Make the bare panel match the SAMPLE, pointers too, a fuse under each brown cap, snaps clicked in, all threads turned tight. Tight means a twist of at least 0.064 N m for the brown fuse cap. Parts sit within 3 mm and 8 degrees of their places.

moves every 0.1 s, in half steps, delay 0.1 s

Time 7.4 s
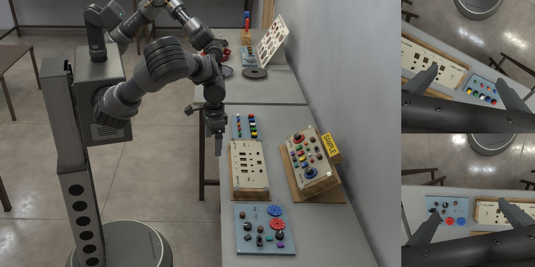C533 R513696527500600500475500597110e480598481 L516699618500600500475500597110e465598650

hold
B500500505
B500500515
B500500523
B500500519
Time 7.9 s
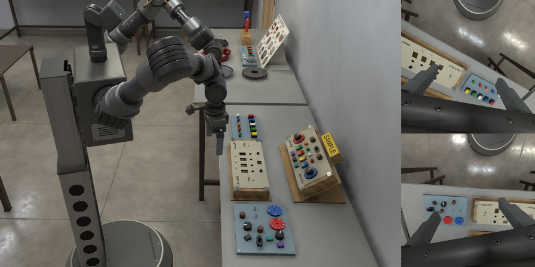C533 R514696530500600500472500596110e482598482 L515699621500600500472500596110e464598651

hold
hold
hold
hold
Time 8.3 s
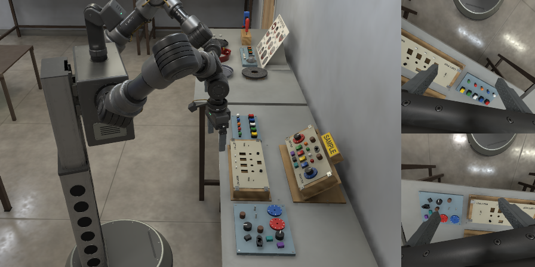C533 R516696533500600500470500595110e485598485 L514699625500600500470500595110e461598653

hold
hold
hold
R501498497
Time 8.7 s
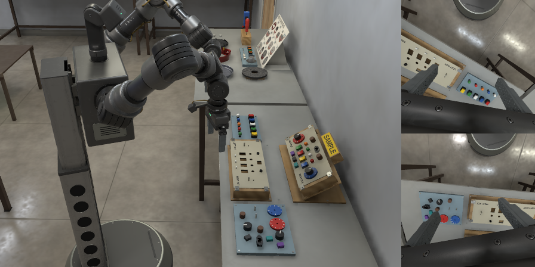C533 R516696533500600500470500595110e485598485 L514699624500600500470500595110e462598653

R503498490502502499500
R506496483501506497500
R510492475502510495500
R515490467502512495500e475500473
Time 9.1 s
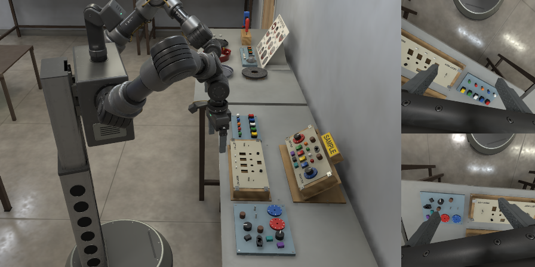C533 R517696531501600501472500596110e484598483 L514699624500600500470500595110e462598653

R517488460504514494500e470502466
R520488450506516493500e466504459
R519488442508518493500e460512449
R518492434510520492500e456518444
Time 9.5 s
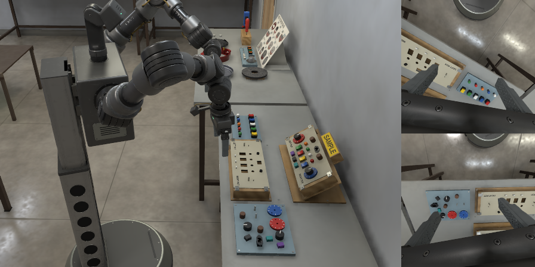C533 R520693522505600504482497598110e479599477 L514699624500600500470500595110e462598653

R516494428510522492500e452524439
R515498424512524493500e449532438
R510506424513524495500e449538436
R506514423515524494500e450550435
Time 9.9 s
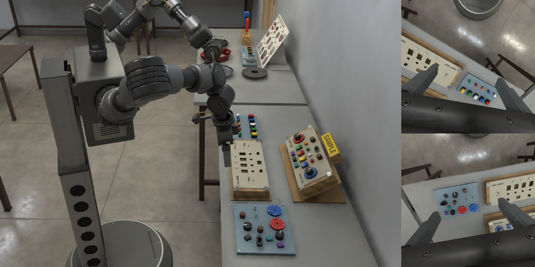C533 R523693508511599511497489599110e469604465 L514699624500600500470500595110e462598653

R503524427516522496500e452558433
R500536432518522498500e457570435
R499546439519520499500
R497556452520516501500
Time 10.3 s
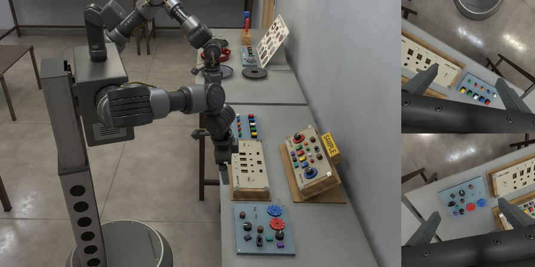C533 R524698494516596521512477597110e459615451 L514699624500600500470500595110e462598653

R496566465520512503500e480594452
R498574482520510503500e488602457
R499582498521506505500e503606469
R503586514520500508500e518604479
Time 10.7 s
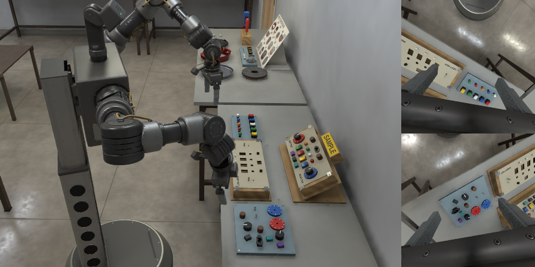C533 R523711487516593534520463591110e454633441 L514699624500600500470500595110e462598653

R507586530518496508500e527600486
R509584548515492507500e539598496
R511580560513486506500e552590508
R513574570511482507500
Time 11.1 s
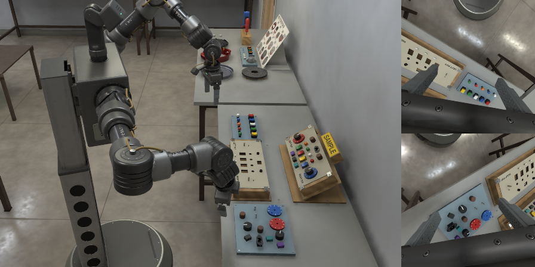C533 R524728494510588546519453586110e459653439 L514699624500600500470500595110e462598653

R515566575508478505500e570568527 Le500500500
R518556579504476505500e575554536
R522546577499474503500e582536544
R521540573494472500500e580524549
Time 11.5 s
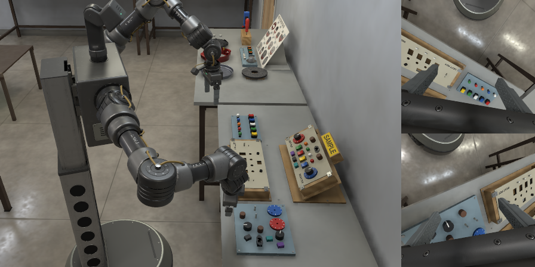C533 R528741509499586551507449586110e473667444 L514699624500600500470500595110e462598653

R522530566493472498500e579512552
R523520557490470497500e573498554
R528512547485472495500e572484557
R532506535480472492500e566474559
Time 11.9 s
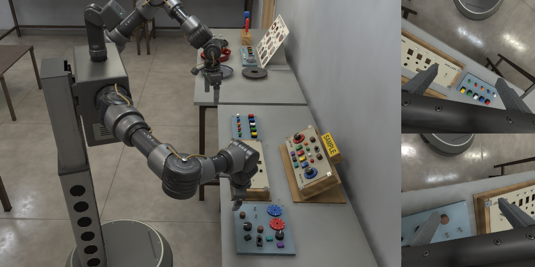C533 R533747521491589545489454588110e489670454 L514699624500600500470500595110e462598653

R535500525478474493500e563464562
R535494515478476491500e557460556
R536486506478480491500e547452553
R537482497477482489500e539448547
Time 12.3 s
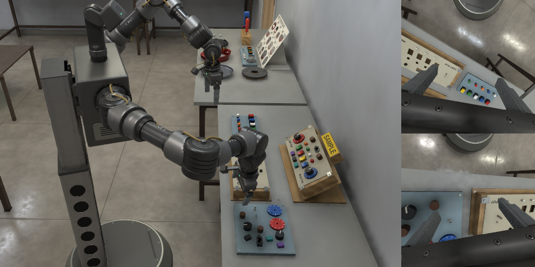C533 R540747526489595530471468590110e502664465 L514699624500600500470500595110e461598653

R540476492477484489500e533448543
R538476486479486489500e526454542
R535472485479488491500e520452535
R532472482481490490500e514456531
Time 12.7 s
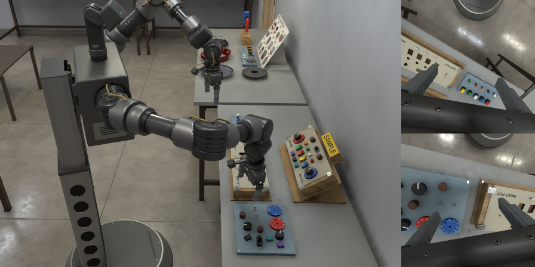C533 R547742524493599514460484590110e508654474 L514699624500600500470500595110e462597653

R528472483482492492500e510460526
R524476485485494493500e509466524
R520478486489496493500e507474519
R514486491492498496500e505484513
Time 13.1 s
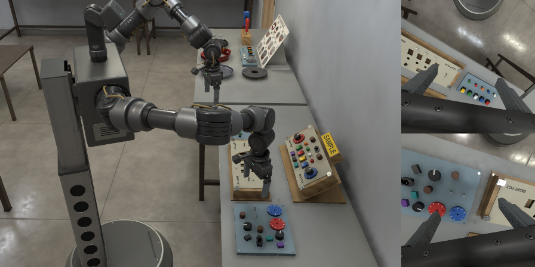C533 R553737520498600503455497589110e511646480 L514699624500600500470500595110e461598653

R509490495495498498500e503490509
Re502494506
hold
hold
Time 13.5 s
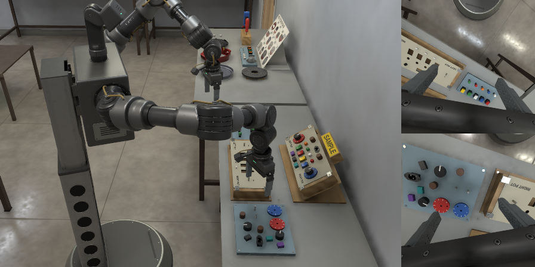C533 R554735519500600500454500589110e511644482 L514699624500600500470500595110e462598653

hold
R500506500500494500460 L498500505500492500500
R500516500500488500460 L495500510500482500500
R500532500500486500460 L491500522500466500500
R498546501500490500460 L487500533500448500500
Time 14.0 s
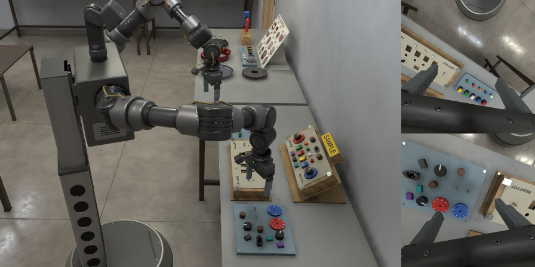C533 R554738519500600500449500586091e512644482 L513699625500600500463500593110e462598654

R500562500499494498460 L481500546500428500500e500508568
R500570500499498498460 L477500553500414500500e504522592
R500568500500500500460e508550504 L477500560500406500500e501522594
R499558503500500500465 L477500564500404500500e491516580
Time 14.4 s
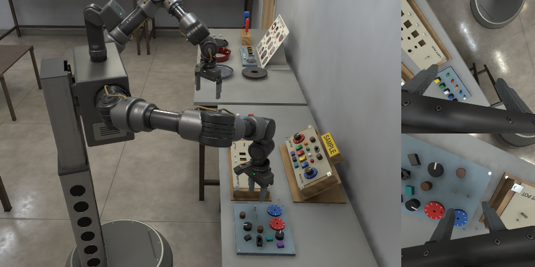C533 R554750519500600500446500584044e513651483 L510699634500600500422500563110e462599666

R500540500 L475500560500404500500e484508568
R499524498 L474498561500402500500e481508565
R499510498 L474498561500400500500e481508563
L474500561500400500500e478510561
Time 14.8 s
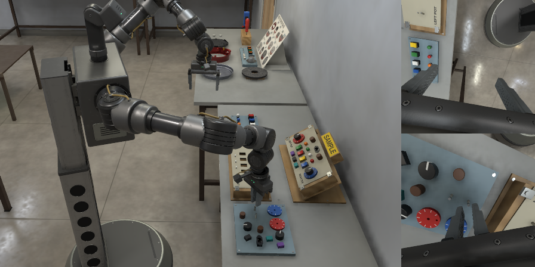C533 R554757519500600500446500584016e514657484 L505699647500600500400500501110e459602681

L475502560500402500500e477510560
L476500562501402502500e474510557
L475500560499402503500e473510555
L475500560500402500500
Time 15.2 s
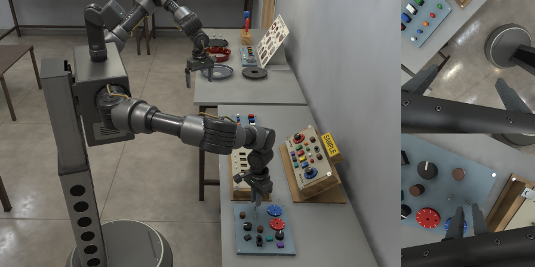C533 R554758519500600500446500584016e514657484 L500699659500600500421500438110e455604693

L475500560500402500500
L475500560500402500500
L475500560500402500500
L474500561501402502500e465510545
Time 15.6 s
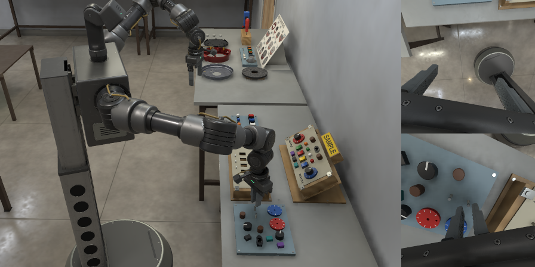C533 R554757519500600500446500584016e514657484 L496699671500600499477500403110e449606705

L475500560501402502500e464510541
L477500560500404500500e463510539
L480500554500414500500
L481502546500426500500
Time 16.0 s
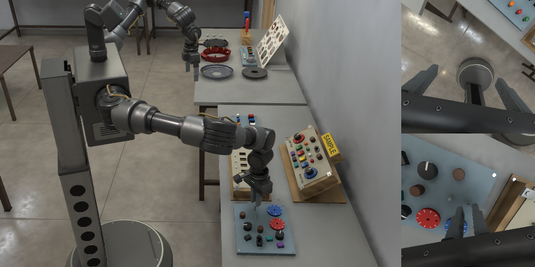C533 R554758519500600500446500584016e514657484 L491699683500600499542499409110e442609714

L487514533501446502500
L491528521501464502500
L495530510500482500500
L498526505502492499500
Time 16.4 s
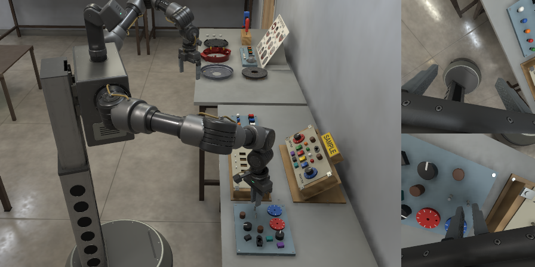C533 R554757519500600500446500584016e514657484 L489703689500600499570500429110e438612719

L500514500
hold
hold
hold
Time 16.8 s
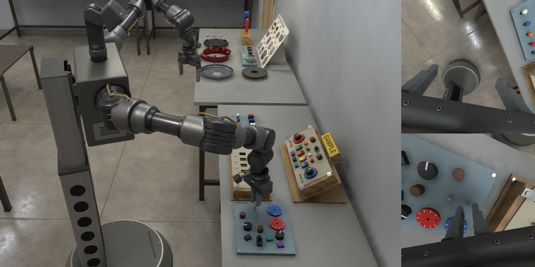C533 R554757519500600500446500584016e514657484 L488706689500600500571500430110e439614720

hold
R498504501
R498510501
R498518501
R498522501
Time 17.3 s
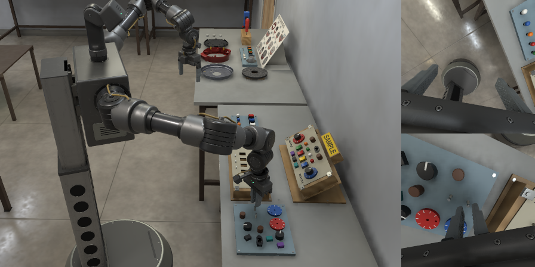C533 R554758519500600500446500584016e515658484 L488706689500600500571500430110e439614720

R498520501
R500514500
R500508500
hold
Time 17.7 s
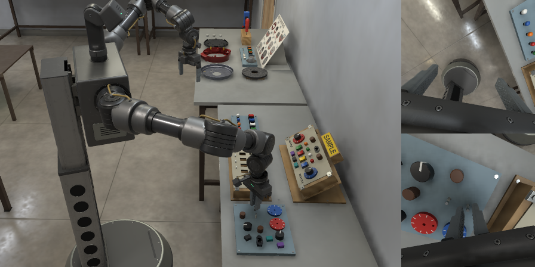C533 R554762519500600500446500584016e515660485 L489706689500600500571500430110e439614720

hold
R500500500501500502490
hold
hold
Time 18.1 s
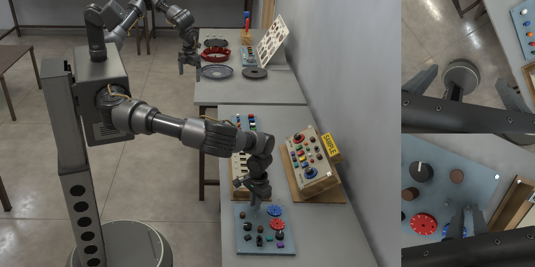C533 R554763519500600500446500584016e515660485 L489705689500600500571500430110e439614720

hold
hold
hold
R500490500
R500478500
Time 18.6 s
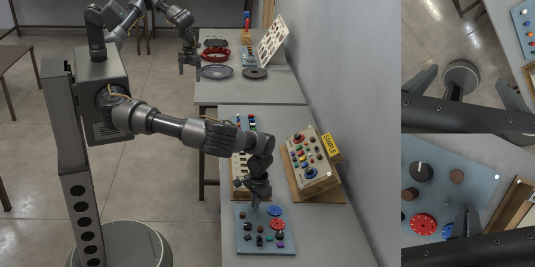C533 R554763519499600500446500584005e515661485 L489705689500600500571500430110e439614720

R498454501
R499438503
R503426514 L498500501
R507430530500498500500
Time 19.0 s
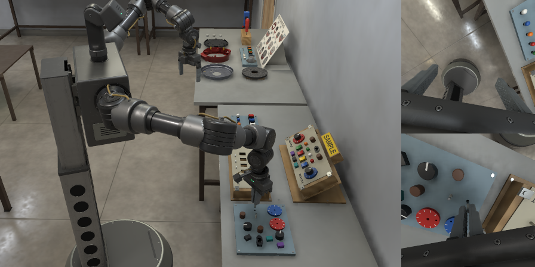C533 R554755520500600500446500584006e514656483 L489706689500600500571500430110e439614720

R512446555500494500500e516468537
R517466575500494500500e524472559 L501500502
R524484600500492500500
R528494616500490500500
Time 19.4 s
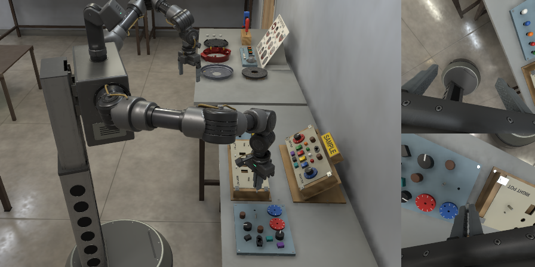C533 R556744529500600500444500583005e516650489 L488705689500600500571500430110e439614720

R532498627500488500500
R531500623500488500500
R526500610500490500500
R521502590500492500500
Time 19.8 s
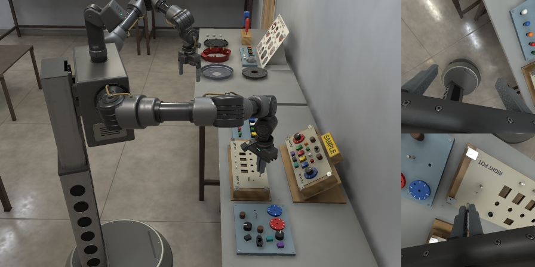C533 R562743553500600500438500578005e523650511 L489705689500600500571500430110e439615720

R515510565499494498500
R510520545
R504524522502498499500
R503522509
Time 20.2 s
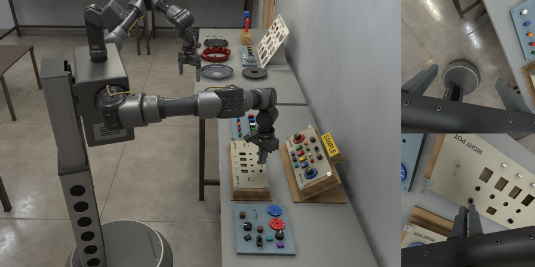C533 R566745567500600500435500576005e525653527 L488706689500600500571500430110e439615720

R502512499
hold
hold
hold
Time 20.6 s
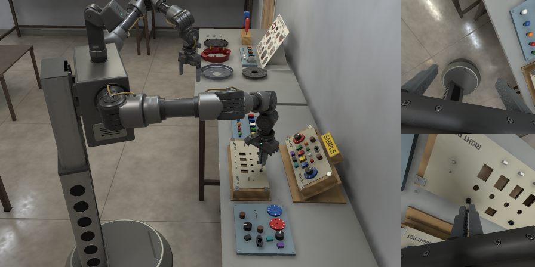C533 R566748568500600501434499575005e526655528 L489705689500600500571500430110e439615720

hold
R500502500
R498504501
R496508501
R496508501
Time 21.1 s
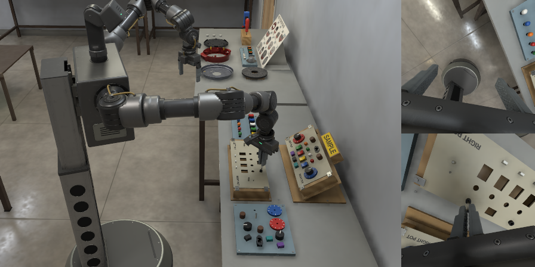C533 R566748568500600501434499575005e526656527 L488706689500600500571500430110e439615720

R498508501
R500508500e499498509
R502510499
R500510500
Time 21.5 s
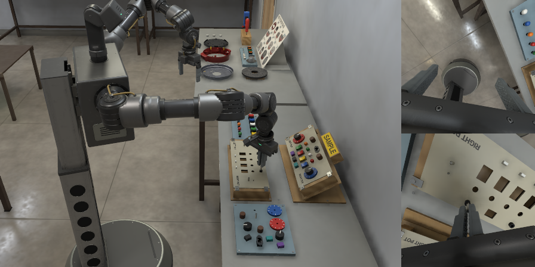C533 R565750568500600501434499575005e526656528 L489705689500600500571500430110e439615720

R500512500
R500512500
R500512500
R498512501
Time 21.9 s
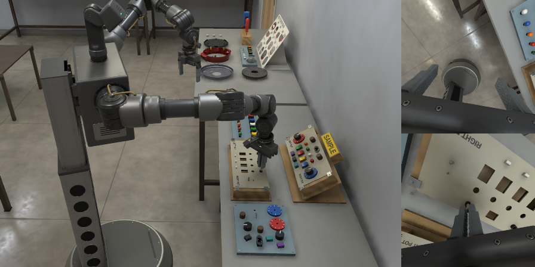C533 R566752568500600501434499575005e526657528 L488706689500600500571500430110e439614720

R498512501
R500512500
R500510500
R500506500
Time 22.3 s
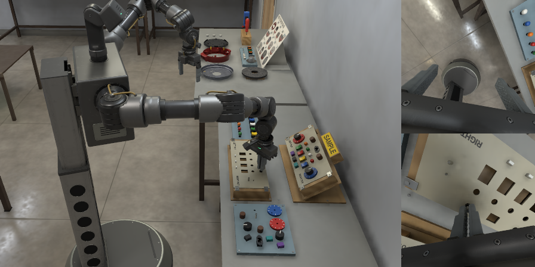C533 R566755568500600501434499575005e526659529 L488706689500600500571500430110e439614720

hold
hold
R500500500497500499508
hold
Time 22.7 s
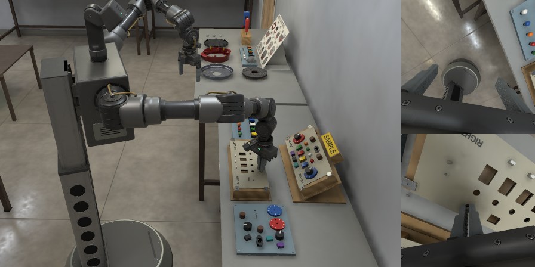C533 R566756568500600501434499575005e526659529 L488705689500600500571500430110e439614720

R500500500500500500500
hold
R499498498
R499490498
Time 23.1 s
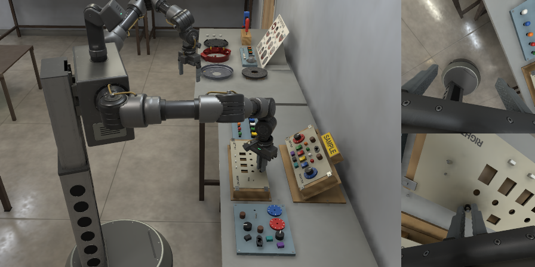C533 R566756569500600500434500575013e526659529 L488706689500600500571500430110e439614720

R499478498500498500500
R499470496500494500500
R494468489500486500517
R488478474500470500500
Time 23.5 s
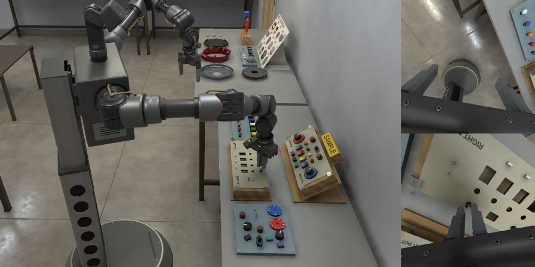C533 R565752568500600500432500574013e526657528 L488706689500600500571500430110e439614720

R482490458500450500500
R475500439500428500500
R470502424500410500500
R463500411500396500500
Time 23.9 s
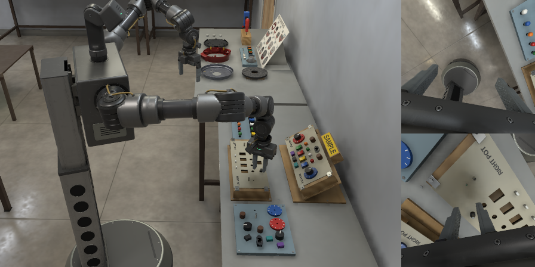C533 R562750559500600500410500543030e525653519 L489706689500600500571500430110e439614720

R462500408500388500500e479490403
R461498406500386500500e475498403
R461500406498386501500e470508402
R461500406498386501500e465504406
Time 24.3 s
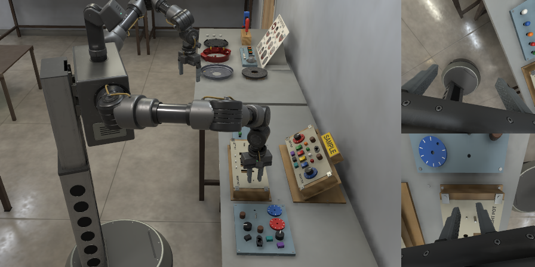C533 R554750541500600501405500470030e521650501 L488706689500600500571500430110e439614720

R462500408500386500500e459506406
R462500408500386500500e458504415
R463502411500392500500e454510417
R470504424499408498500e457512431
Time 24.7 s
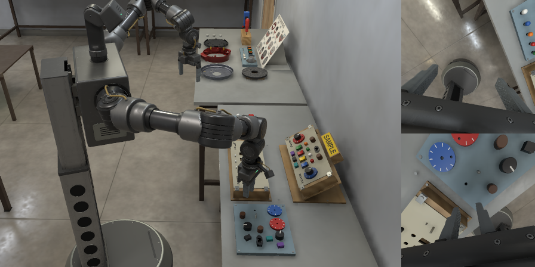C533 R546750522500600500453500412030e513651482 L488705689500600500571500430110e439615720

R475514439500426500500
R483528459498448501500
R489538476498466501500
R494538489e500526494
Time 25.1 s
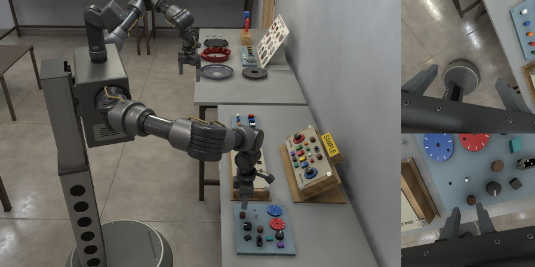C533 R542753511500600500497500400030e506654472 L488705689500600500571500430110e439615720

R498526494500494500500e497528492
R499514498
hold
hold
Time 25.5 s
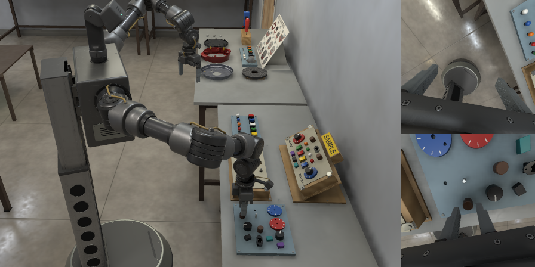C533 R541758510500600500502500400030e506659471 L488706689500600500571500430110e439615720

hold
hold
R500506500
R500514500
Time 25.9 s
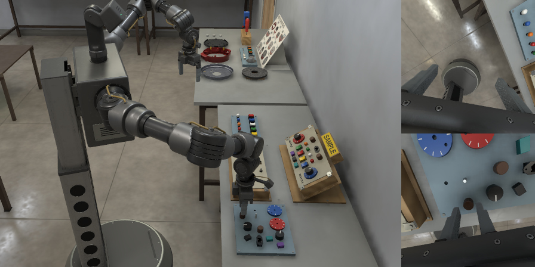C533 R541758510500600500502500400030e506658471 L488705689500600500571500430110e439615720

R497524499
R497528499
R500526500
R500520500
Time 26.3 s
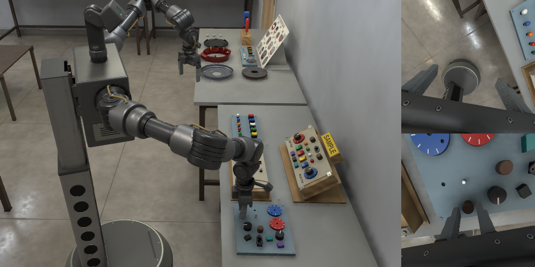C533 R541763510500600500502500400030e507661471 L488705689500600500571500430110e439615720

hold
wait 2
R500500500500500500485
hold
hold
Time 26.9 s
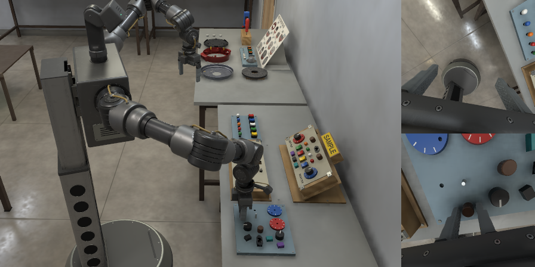C533 R541765510500600500502500400030e507662472 L488705689500600500571500430110e439615720

hold
hold
hold
R500500500500500500493
R500500500500500500504
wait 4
R500488500
R500476500
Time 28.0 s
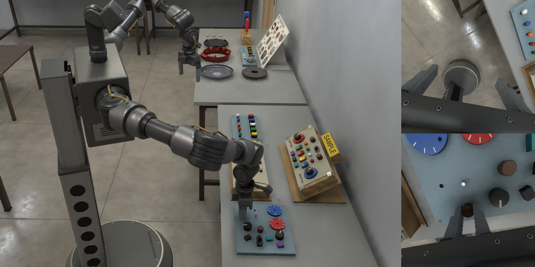C533 R541765510500600500502500400020e507662472 L488705689500600500571500430110e439615720

R501454504499498498500
R501436508500492500500
R505430519500476500500
R512440534500460500500e512460521
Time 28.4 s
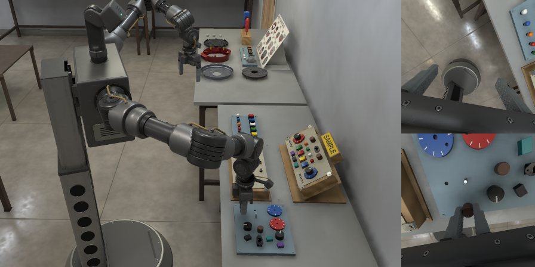C533 R541757511500600500504500400020e506658471 L489705689500600500571500430110e439615720

R521462552498438501500
R529480568498420501500
R534492581500402500500
R537498589500394500500
